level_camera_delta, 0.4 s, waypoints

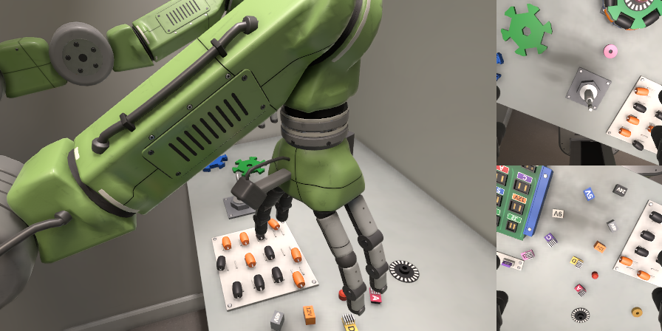R 47 283 270, 0 100 1, -60 -1 80, 126, tips 18 -74 147, 18 74 147, -18 74 147, -18 -74 147. L -31 278 715, 0 100 1, 60 1 -80, 126, tips 18 74 147, 18 -74 147, -18 -74 147, -18 74 147. Base. Camera 513, -5 51 86, 99 10 0

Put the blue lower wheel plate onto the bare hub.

R499499512499500500500 L498505513499500500500 B545589414
